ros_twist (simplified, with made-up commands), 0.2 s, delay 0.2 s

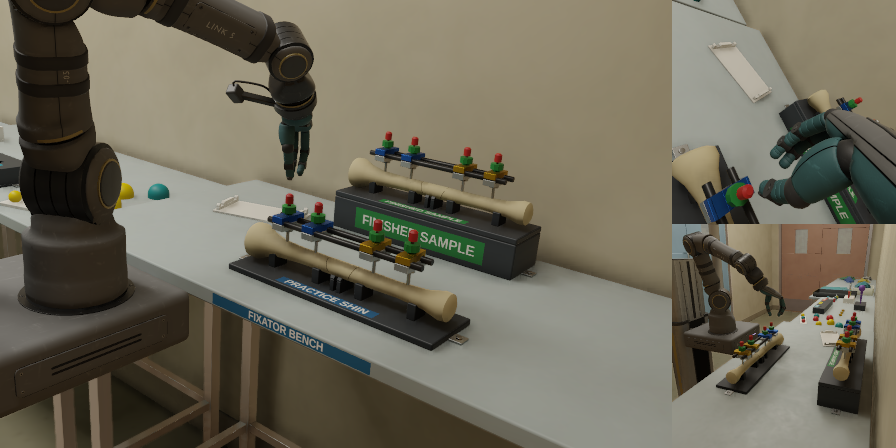R 387 -93 175, -1 0 -100, 91 41 -1, 22, tips 12 22 105, 20 57 105, 6 56 105. Base. Camera -393 -775 423, 76 57 -31, 62 -78 7

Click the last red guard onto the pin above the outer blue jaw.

twist: {linear: {x: -0.133, y: -0.004, z: 0.149}, angular: {x: 0.00, y: 0.00, z: 0.00}}
gripper: {position: 0.045}
thumb: {thumb_x: 0.000, thumb_y: 0.000, thumb_z: 0.000}
index: {index_x: 0.000, index_y: 0.000, index_z: 0.000}
middle: {middle_x: 0.000, middle_y: 0.000, middle_z: 0.000}
cmd_vel: {linear: {x: 0.000, y: 0.000}, angular: {z: 0.00}}
